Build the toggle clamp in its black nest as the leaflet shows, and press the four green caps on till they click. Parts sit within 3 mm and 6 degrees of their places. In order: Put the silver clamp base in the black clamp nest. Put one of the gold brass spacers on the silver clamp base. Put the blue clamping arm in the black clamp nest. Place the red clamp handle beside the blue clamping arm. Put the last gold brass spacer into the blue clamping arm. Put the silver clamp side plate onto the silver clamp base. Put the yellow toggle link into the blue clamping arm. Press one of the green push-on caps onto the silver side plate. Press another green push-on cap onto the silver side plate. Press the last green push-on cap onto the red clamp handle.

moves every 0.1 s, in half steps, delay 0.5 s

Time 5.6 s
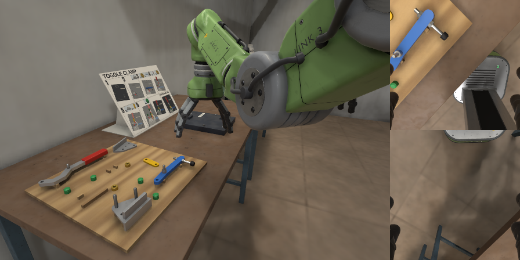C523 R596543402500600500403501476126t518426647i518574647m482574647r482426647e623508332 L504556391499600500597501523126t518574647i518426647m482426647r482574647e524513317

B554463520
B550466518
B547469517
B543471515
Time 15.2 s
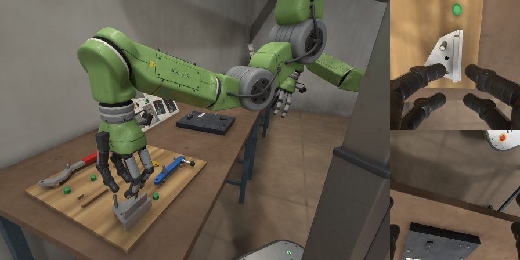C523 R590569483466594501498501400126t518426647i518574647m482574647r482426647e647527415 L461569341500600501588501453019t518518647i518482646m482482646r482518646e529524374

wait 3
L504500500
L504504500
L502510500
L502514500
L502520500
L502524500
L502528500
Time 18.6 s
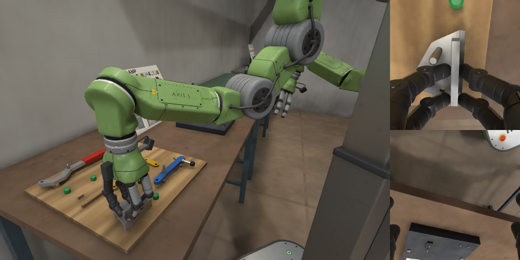C523 R590569483466594501498501400126t518426647i518574647m482574647r482426647e647527415 L461584340499600500588501453006t518510647i518489647m482489647r482511647e530529375

L500476498
L502472498
L502472500
L502476502r500470481
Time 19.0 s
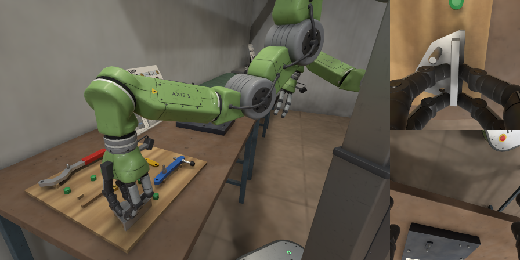C523 R590569483466594501498501400126t518426647i518574647m482574647r482426647e647527415 L461583340500600500588501453002t518508646i518490646m482490646r482508646e530529375

L502484502
L502490500
L502492500
hold
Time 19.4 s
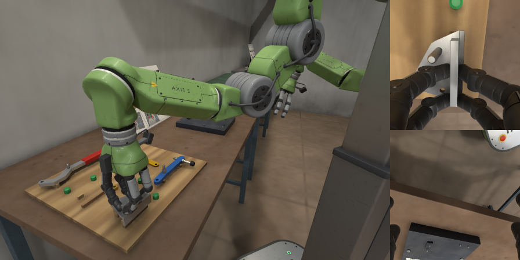C523 R590568483466594501498501400126t518426647i518574647m482574647r482426647e647527415 L461579340499600500588501453001t518508646i518490646m482490646r482508646e530527375

L502496500
hold
hold
L502490500
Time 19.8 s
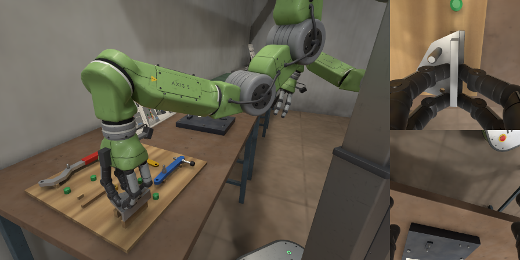C523 R590569483466594501498501400126t518426647i518574647m482574647r482426647e647527415 L461577340499600500588501453001t518508646i518490646m482490646r482508646e530526375

L500484504
L498478510
L495474518
L491472528
L488474540t500477487i500533480r500471482
L486478549
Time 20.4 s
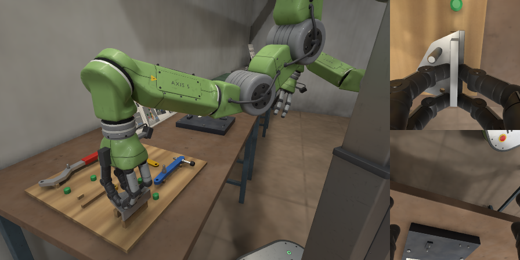C523 R590569483466594501498501400126t518426647i518574647m482574647r482426647e647527415 L461576340499600500588501453001t518508646i518490646m482490646r482508646e530526375

L483484561502500500500
L481486573
L482488581
L486490585502498502500e501500520
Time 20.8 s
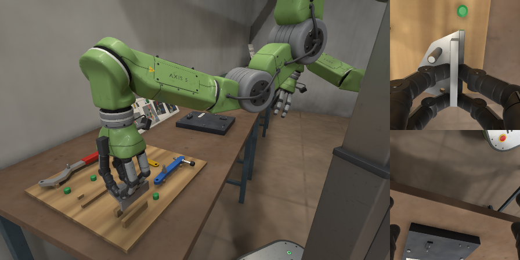C523 R590569483466594501498501400126t518426647i518574647m482574647r482426647e647527415 L459571344499600500588501453001t518508646i518490646m482490646r482508646e529524375

L490492590e503500522
L494492590e503498522
L498492590e501496520
L504498590502498500500
